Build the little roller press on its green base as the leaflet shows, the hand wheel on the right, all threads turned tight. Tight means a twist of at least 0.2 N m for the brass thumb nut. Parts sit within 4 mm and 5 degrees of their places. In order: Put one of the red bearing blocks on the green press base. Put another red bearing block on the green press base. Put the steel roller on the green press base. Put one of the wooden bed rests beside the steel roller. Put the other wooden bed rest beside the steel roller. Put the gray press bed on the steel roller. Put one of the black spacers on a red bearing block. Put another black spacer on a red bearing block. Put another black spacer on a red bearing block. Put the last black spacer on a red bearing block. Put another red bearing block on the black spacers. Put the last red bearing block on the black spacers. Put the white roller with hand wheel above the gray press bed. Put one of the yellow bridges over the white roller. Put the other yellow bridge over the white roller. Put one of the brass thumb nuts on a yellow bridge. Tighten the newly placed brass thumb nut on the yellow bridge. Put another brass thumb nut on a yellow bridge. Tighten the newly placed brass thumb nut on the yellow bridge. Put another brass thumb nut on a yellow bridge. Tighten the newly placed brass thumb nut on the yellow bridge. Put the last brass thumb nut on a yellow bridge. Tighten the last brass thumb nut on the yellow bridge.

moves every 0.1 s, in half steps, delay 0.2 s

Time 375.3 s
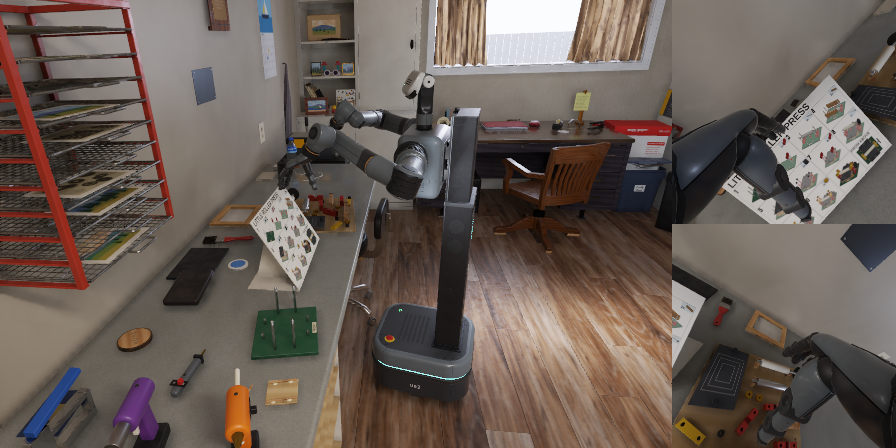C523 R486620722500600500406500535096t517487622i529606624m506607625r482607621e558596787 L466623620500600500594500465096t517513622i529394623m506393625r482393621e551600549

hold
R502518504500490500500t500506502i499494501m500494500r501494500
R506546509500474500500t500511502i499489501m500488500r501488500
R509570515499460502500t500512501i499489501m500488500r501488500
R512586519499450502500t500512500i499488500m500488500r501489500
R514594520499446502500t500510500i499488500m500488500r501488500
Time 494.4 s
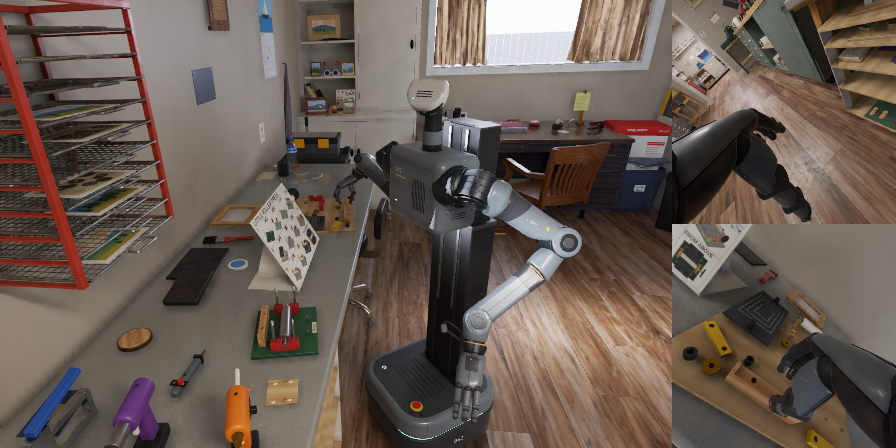C523 R509684734497600501400497502034t517521623i526572624m506572624r485573621e579667666 L583733469500600500533500594096t517513622i529394623m506393625r482393621e662642528

R501524498499502497500
R501546498
R501548498
R500538500
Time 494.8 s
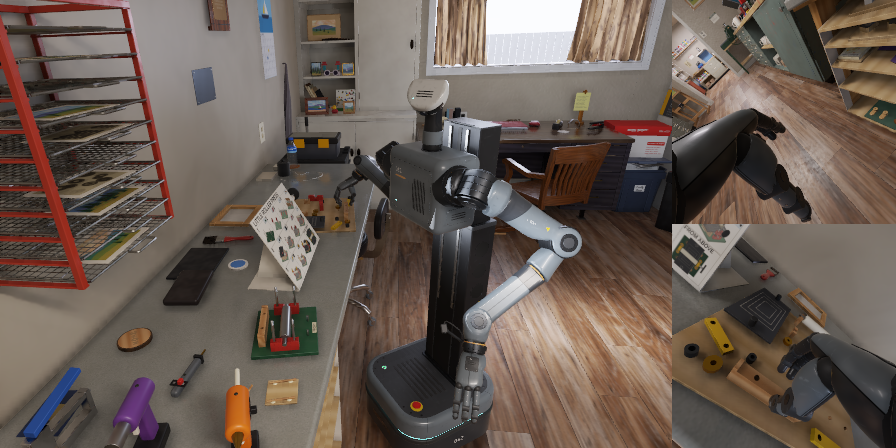C523 R510689734499600500400499503034t517521623i526572624m506572624r485573621e579667664 L583733469500600500533500594096t517513622i529394623m506393625r482393621e662642528

R500522500
hold
hold
hold
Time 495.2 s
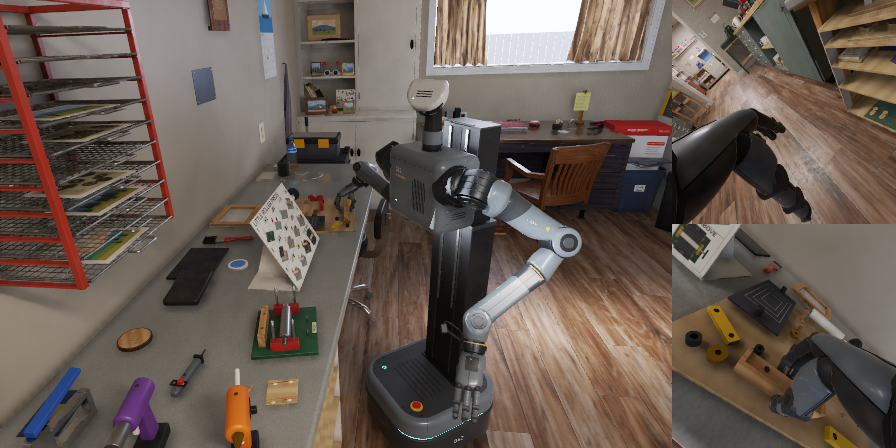C523 R510694734498600500400498503034t517521623i526572624m506572624r485573621e579668663 L583733469500600500533500594096t517513622i529394623m506393625r482393621e662642528

Rt500505500i500496500m500495500r501494500
R500500500500502500500
Rm500495500r501494499
R500500500500498500500t500504500i500496500m500495500r501494499
Rt500504500m500495500r501494500
Ri500496500m500495500
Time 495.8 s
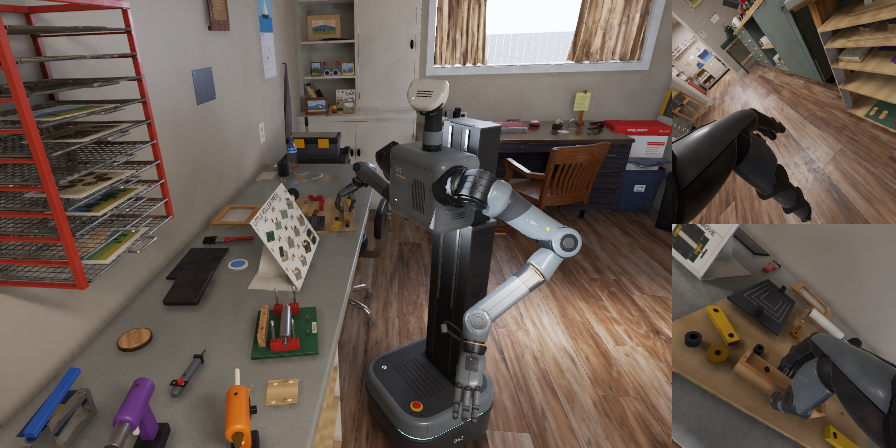C523 R510694734498600500400498504024t517526623i525568624m506567625r486566621e579668663 L583733469500600500533500594096t517513622i529394623m506393625r482393621e662642528

Rt500504500i500496500m500495500r500501500
Rt500499500i500496500m500499500r500501500
Ri500496501
Rt500507499i500498500m500497499r500499500
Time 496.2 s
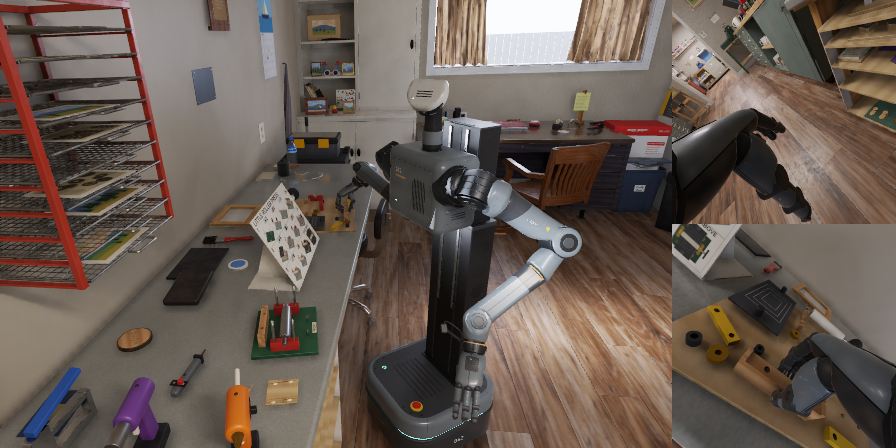C523 R510694734498600500400498503017t517529624i525563624m506562625r486563621e579668663 L583733469500600500533500594096t517513622i529394623m506393625r482393621e662642528

Rt502520494i499493497m500494498r500497499
Rt503531488i499486494m500491496r500495498
Rt504532487i499483493m500489495
R500498500m500488495
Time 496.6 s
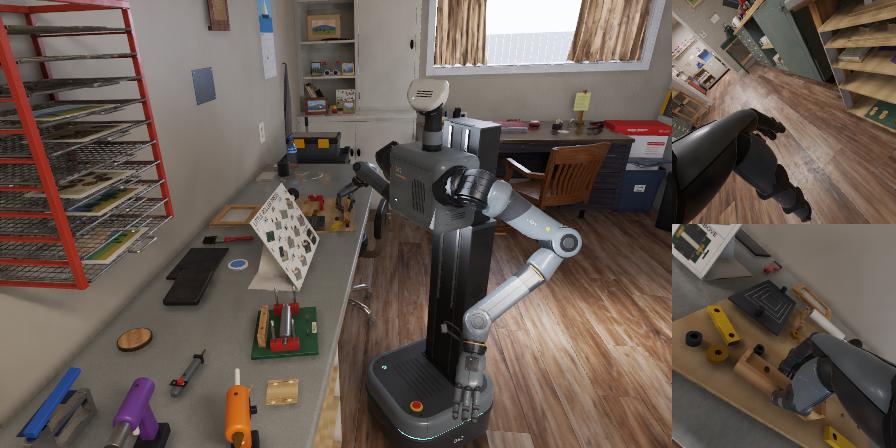C523 R510694734499600500400499503015t517531623i525562625m506562625r486562621e579668663 L583733469500600500533500594096t517513622i529394623m506393625r482393621e662642528

R500490500
R500480500
R500472500
R500466500
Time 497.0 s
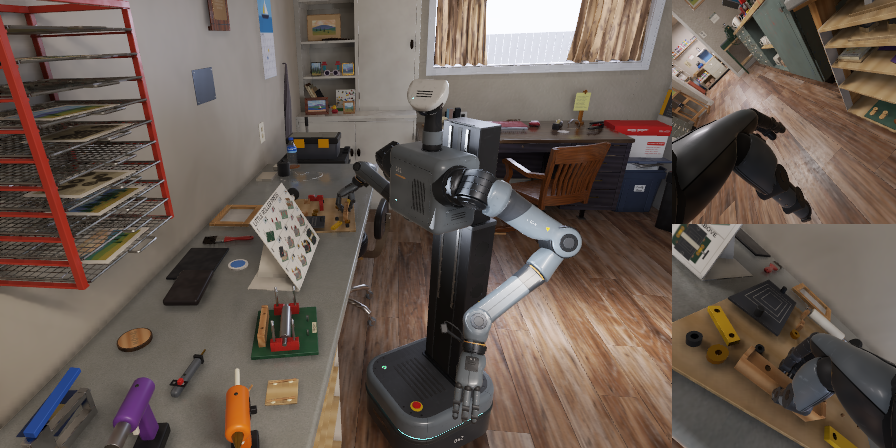C523 R510693734499600500400499503014t517532623i525562625m506562625r486562620e579668663 L583733469500600500533500594096t517513622i529394623m506393625r482393621e662642528

R500460500
R498458499
R498472499
hold
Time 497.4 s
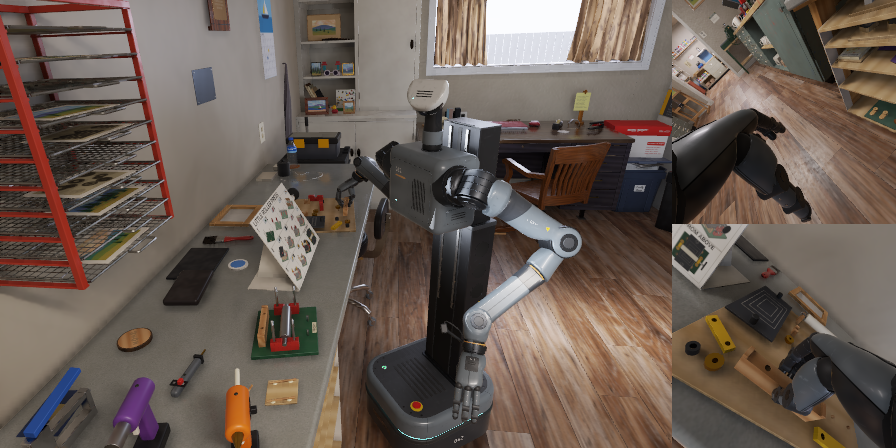C523 R510684734499600500400499503014t517532623i525562625m506562625r486562620e580666666 L583733469500600500533500594096t517513622i529394623m506393625r482393621e662642528

hold
hold
R494468499e490498508
R483436494
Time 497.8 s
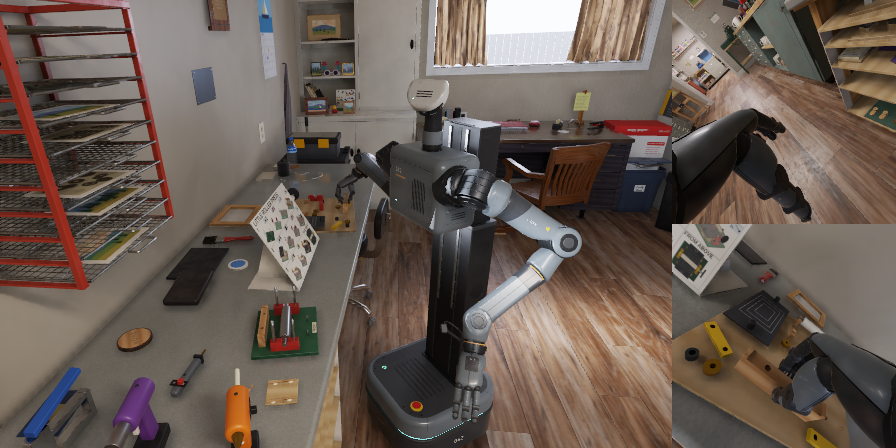C523 R510682734499600500400499503014t517532623i525562625m506562625r486561620e580666667 L583733469500600500533500594096t517513622i529394623m506393625r482393621e662642528

R465418484500498500500
R450410474
R436408463497498501500
R426412452e476470558
